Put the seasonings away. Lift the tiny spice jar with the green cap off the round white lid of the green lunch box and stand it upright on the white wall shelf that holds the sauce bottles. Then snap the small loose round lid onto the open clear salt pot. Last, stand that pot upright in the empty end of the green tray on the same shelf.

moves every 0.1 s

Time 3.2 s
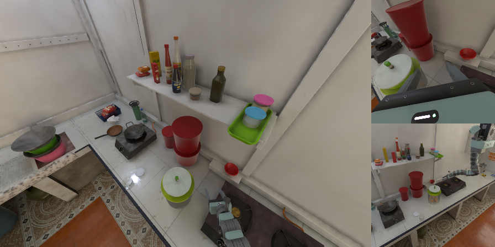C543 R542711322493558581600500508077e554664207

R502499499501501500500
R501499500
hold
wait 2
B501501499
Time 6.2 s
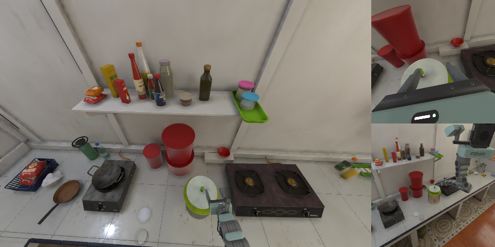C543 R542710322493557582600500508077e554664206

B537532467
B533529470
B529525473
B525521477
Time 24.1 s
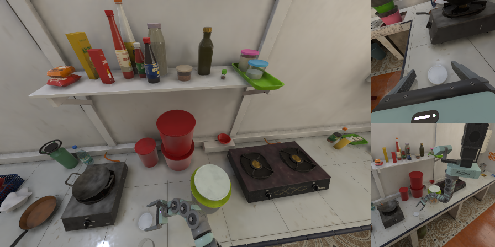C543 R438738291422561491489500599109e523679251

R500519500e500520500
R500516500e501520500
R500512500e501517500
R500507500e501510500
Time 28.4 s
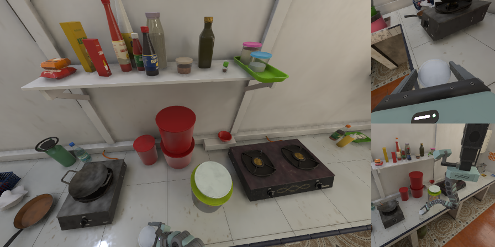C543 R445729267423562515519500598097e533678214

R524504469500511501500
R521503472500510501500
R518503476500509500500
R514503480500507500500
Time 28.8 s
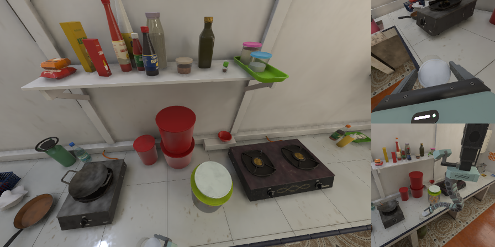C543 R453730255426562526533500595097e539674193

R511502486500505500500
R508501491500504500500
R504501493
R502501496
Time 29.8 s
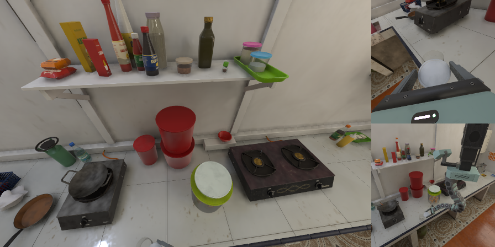C543 R456730251426561529537500593097e541672185

R487502506503501507500e503508508
R482503508504500510500e507512515
R479503508505500511500e511513523
R480505508504500510500e511513527
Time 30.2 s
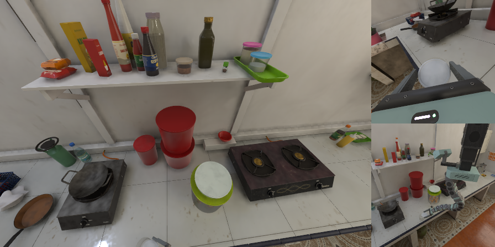C543 R448732255418548532537500593097e544677192

R481503508504501508500e505512526
R482503507e496509517
R486504505501501502500e490507508
R490502504e491505503
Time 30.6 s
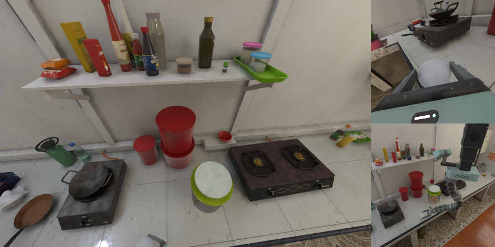C543 R441733258416541534538500593097e544681201

R494501503500500500500
R495500502500499498500
R496501501499500497500
R497502500498500495500
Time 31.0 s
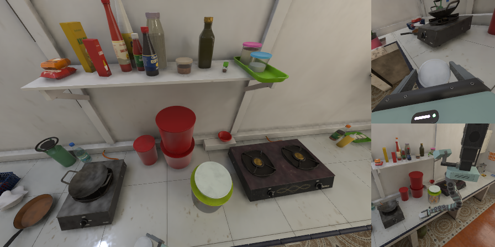C543 R439733258417544534538500593097e540681200

R497504499496500492500
R497505500496499491500
R499505502496499491500
R501505503496500492500
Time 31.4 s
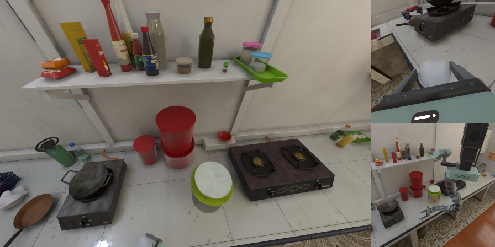C543 R438735259423556531538500593097e528680192

R500505501497500493500
R500504500498500495500
R501504500
R502505500
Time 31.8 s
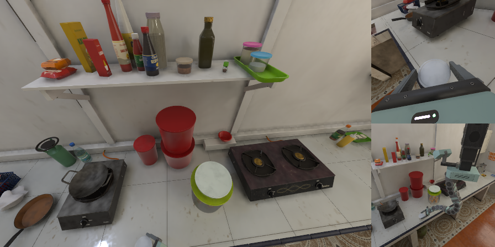C543 R438736259426561530538500592097e521679191

R502507500
R502508499
R502509500
R502509500
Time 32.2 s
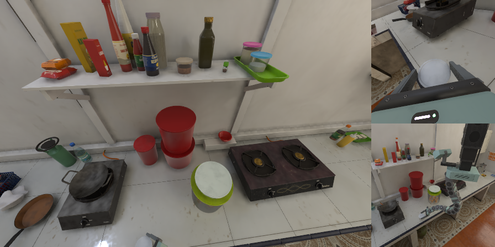C543 R438737259426560530538500592097e523679191

hold
hold
R501505500
R501500500
R501493500
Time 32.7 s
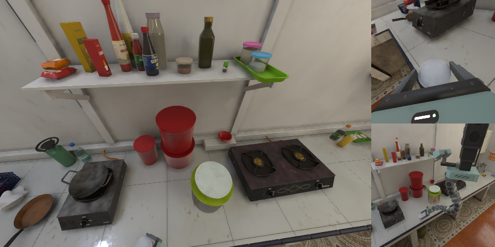C543 R438736259426561530538500593097e522679191

R503486500
R510484496
R521488491
R526492489
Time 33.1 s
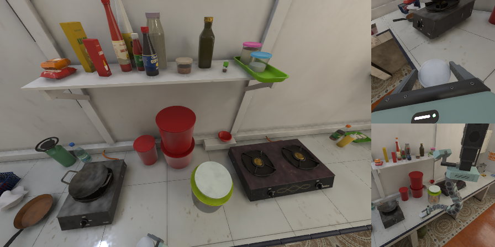C543 R443731257427561530538500593097e524676188

R525495490
R518497493e521495494
R512499494e514496495
R507499496e510497497
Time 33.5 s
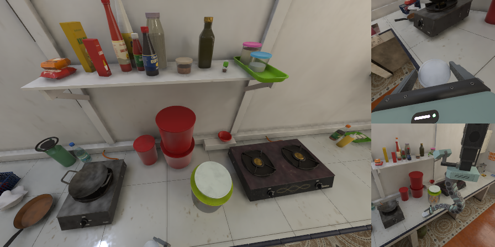C543 R451729254427561530538500593097e534674185

R505500498e507498499
Re503499500
hold
R500500500
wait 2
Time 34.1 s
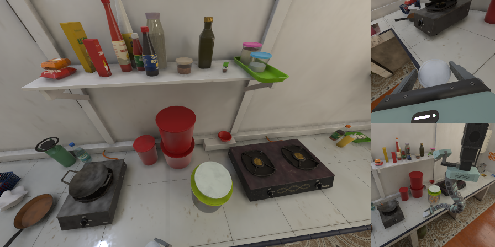C543 R452729253427561530538500593097e536673185

R500497500
R500492500e500492499
R500487500e500486500
R500482501e501481501
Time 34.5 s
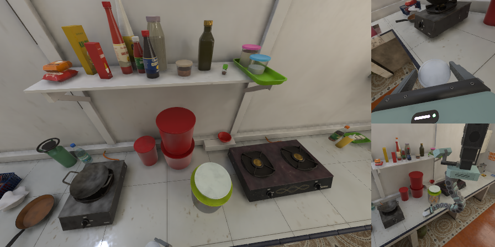C543 R452729253427561530538500593097e536674185

R500478500e500479500
R500473500e499477498
R499475500e499478499
R499478500e501479500
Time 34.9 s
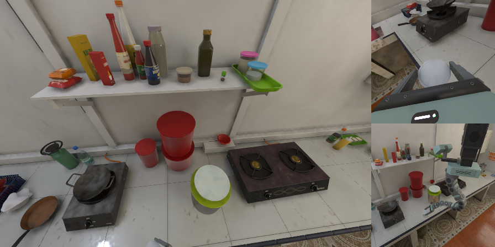C543 R452728253427561530538500593097e535674184

R500479501e501480501
R500480500e501480500
R500480500e500480500
R500480500e500480500
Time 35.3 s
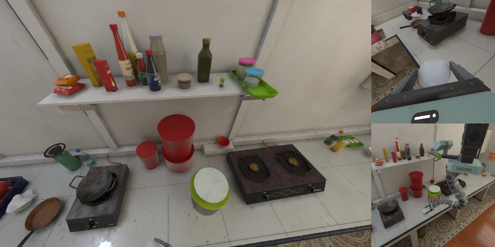C543 R453727253427561530538500593097e535674184

R500479501e500480500
R500480501e500480500
R500481500e500480500
R500480500e500480500
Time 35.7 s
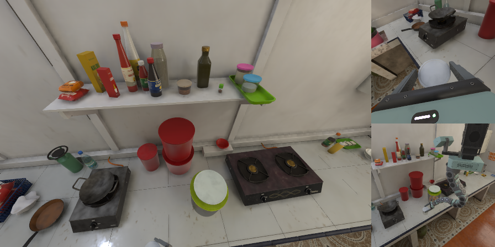C543 R453728253427561530538500593097e535674184

R500480500e500480500
R500480500e500480500
R499481500e501480500
R499480500e500480500
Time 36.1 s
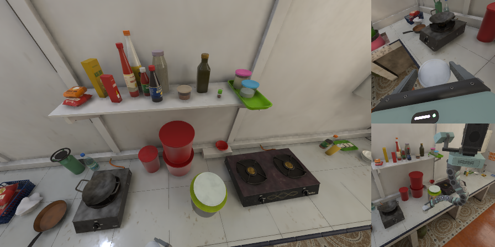C543 R452728253427561530538500593097e535674184

R500479500e500480500
R500480500e501480500
R500481500e501480500
R500482500e500480500
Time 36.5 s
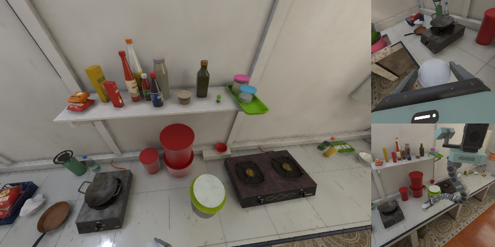C543 R452728253427561530538500593097e535674184

R500485500e501481501
R500490500e501487501
Re500494500
R501499499500500500500
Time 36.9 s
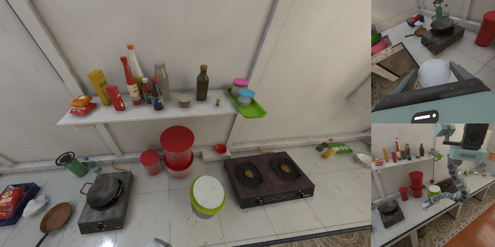C543 R452729253427561530538500593097e536673185

hold
hold
hold
R497496509
R494491519500501500500
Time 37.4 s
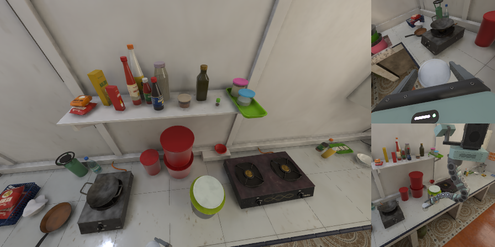C543 R452729254427561530538500593097e535673186

R490486529500502500500
R488483534500503500500e473504520
R485480542500503500500e469504527
R484477547500503500500e469504534
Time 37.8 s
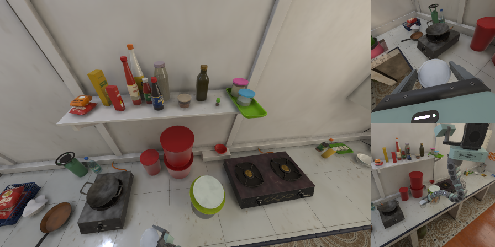C543 R447722269428561533541500591097e525675195

R484477548500503500500e471503538
R484477549500503500500e480502544
R485477548500504500500e490500548
R487476549500504500500e499498553
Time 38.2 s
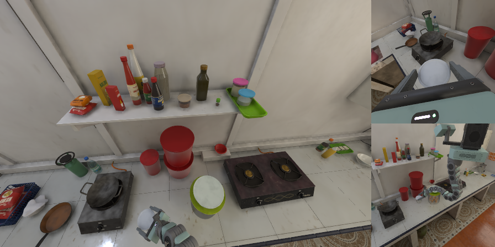C543 R441713289429561536546500589097e516676213

R490475548500504500500e503495555
R493473549501504500500e504492554
R497471548501505500500e501490550
R501471548500506500500e501487548
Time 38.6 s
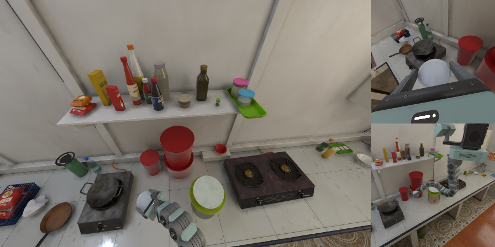C543 R437701310432561540551500586097e517673236

R506470547500507500500e502484546
R510468547501507500500e499484539
R516469543500507500500e503483535
R521469541500508500500e510481535
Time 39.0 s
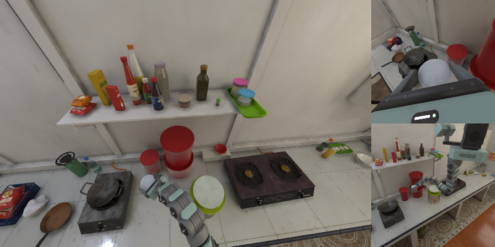C543 R441688330436561547559500580097e518666254

R527469538500509500500e511482529
R530468535500509500500e508483524
R535469531500509500500e509484520
R539470528501509500500e512485517
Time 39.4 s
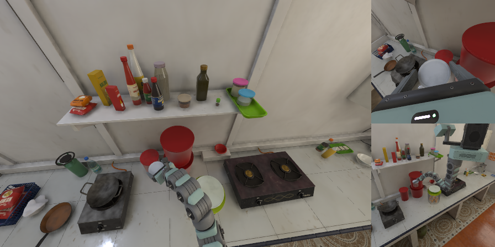C543 R454675344443561554569501572097e523659265

R542470525501509500500e514485515
R544472521500508499500e522482514
R546473518500508500500e529481513
R548474517500509500500
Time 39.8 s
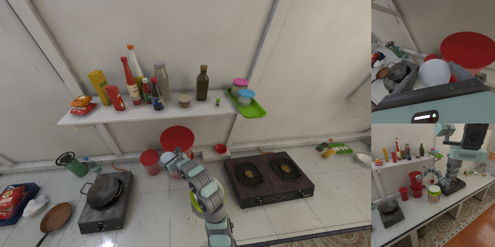C543 R473663354450561562578500563097e532652270

R547474515500509500500
R547474515500509500500e531479510
R548474515500509500500e532478510
R549474516500509500500e533475509
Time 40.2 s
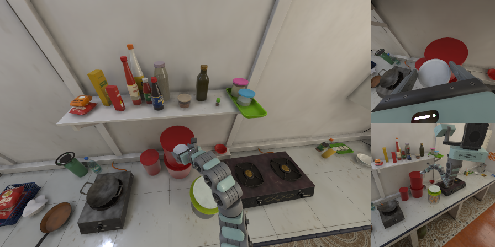C543 R494651360459561568585500552097e544643274

R548474516500509500500e533474508
R549475515500509500500
R547474515500508500500e529474507
R547474515500509499500e530471504
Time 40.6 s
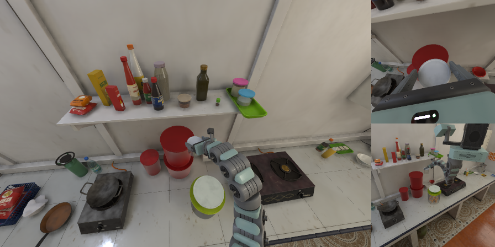C543 R514641366467561572591501541097e558633278

R548473515500509499500e526473505
R548473514500509500500e522476507
R548474514500509500500e520478507
R547472515501509500500
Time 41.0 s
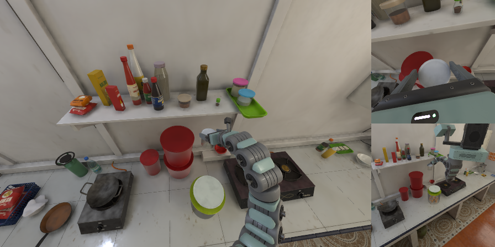C543 R535629372477561575596501529097e568622280

R545469514501508500500
R542464513501507499500
R537460512500507499500
R531455510500506500500e511457509
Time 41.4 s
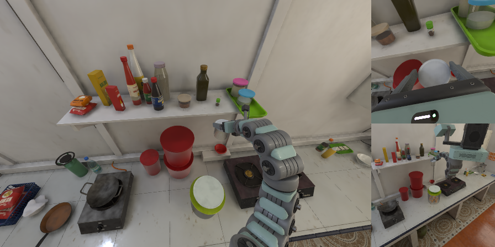C543 R553615378485561578598500519097e575609284

R524452508500504500500e508453506
R518448505500503499500e502455509
R510446504e494454510
R508447504500501500500e490454513
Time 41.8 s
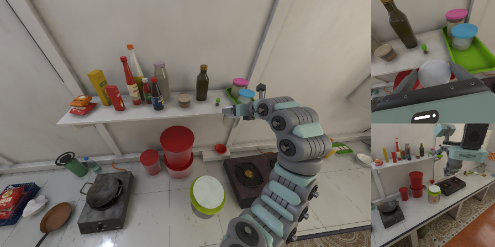C543 R561593380488561578599500515097e576589288

R516450508501502500500e489460516
R527461512501504499500e490468519
R537479517500506499500e493480518
R543495520500507499500
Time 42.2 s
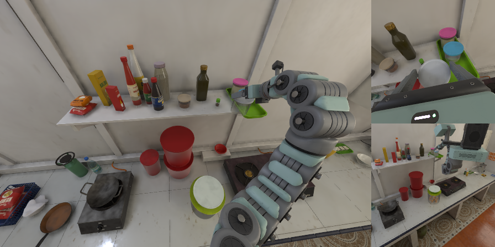C543 R571577385491561579599500511097e573575295

R544506519500507500500
R539506517501506499500
R533507514501505499500
R527506511500504499500
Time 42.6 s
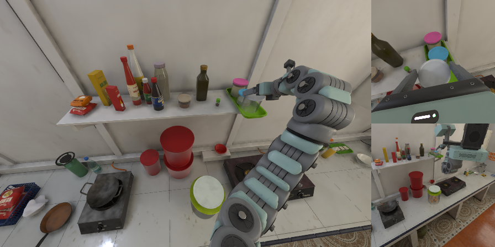C543 R587579392497561579600501503097e573573300

R521505508500504499500
R515502506
R509502504
R505501503
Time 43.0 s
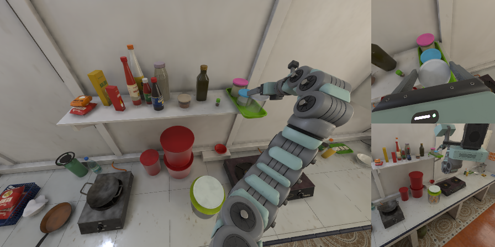C543 R594580395500561579600500500097e573572302

R502501501500501500500
hold
hold
R500500501
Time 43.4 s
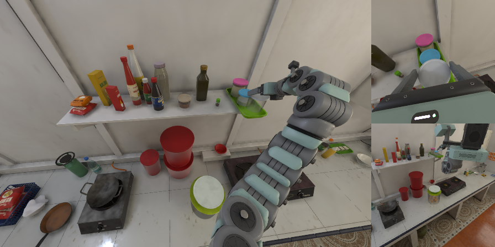C543 R595580395501561579600500499097e573572302

hold
hold
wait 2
R500502501
R500504502
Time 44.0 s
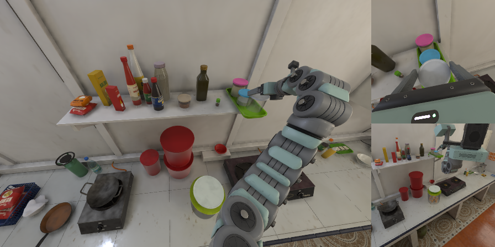C543 R595581395501561579600500499097e573573303

R500505503
R500505503
R500504503
R500504503
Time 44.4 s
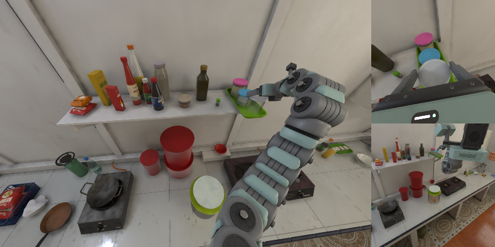C543 R595583397501561579600500499097e573574303

R499504502
R500505502
R500505501
R500505500
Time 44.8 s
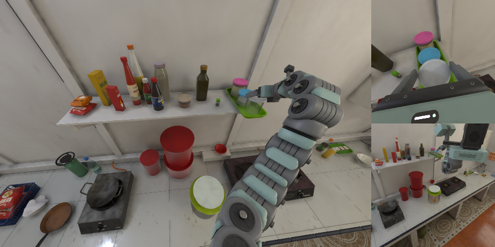C543 R595585398501561579600500499097e573576303

R500505500
R500505501
R500505500
R500505500
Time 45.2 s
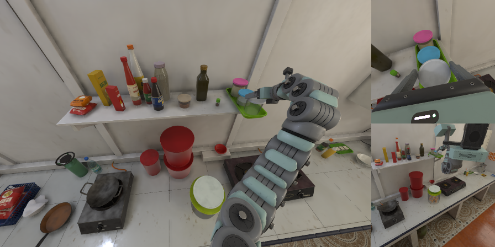C543 R595587398501561579600500499097e573577303

R500505500
R500504500
R500504500
R500504500
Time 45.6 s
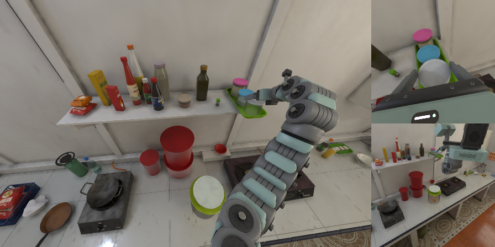C543 R595589398501561579600500499097e573579302

R500500500
hold
hold
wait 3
R500500500500500500513
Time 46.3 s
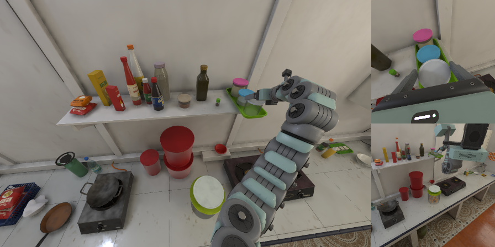C543 R595589398501561579600500499097e573579303

hold
hold
hold
hold
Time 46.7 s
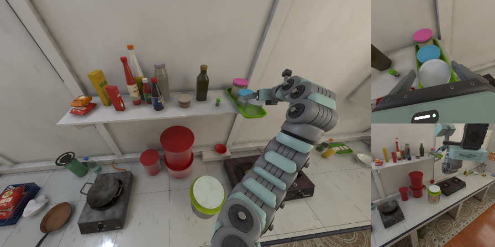C543 R595589398501561579600500499110e573579303

hold
hold
R500496496
R500490489
R500483482501499500500
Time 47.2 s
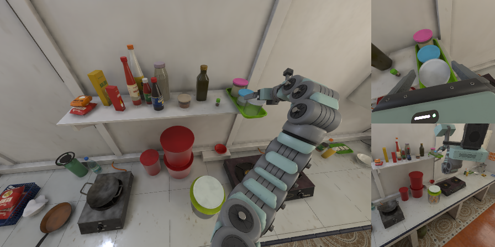C543 R594587396501561579600500499110e574578301

R501480477503499500500
R500480476504500500500
R500482477505500501500
R499484480505499501500
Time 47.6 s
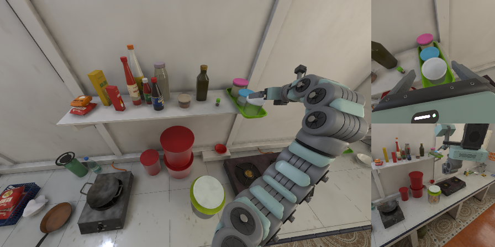C543 R595579386501556583600500499110e579578292

R500488484504499500500e518505481
R499493490503500500500e516506488
hold
hold
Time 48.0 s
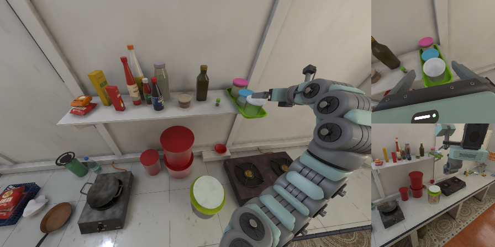C543 R594575381501553585600500499110e584580286

hold
hold
hold
hold
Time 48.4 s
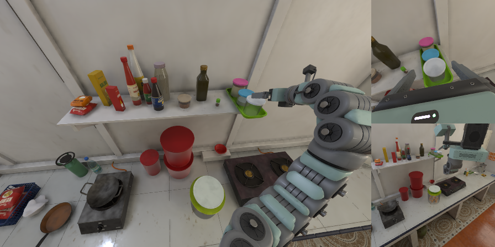C543 R594575381501553585600500499110e584580286

hold
hold
hold
hold
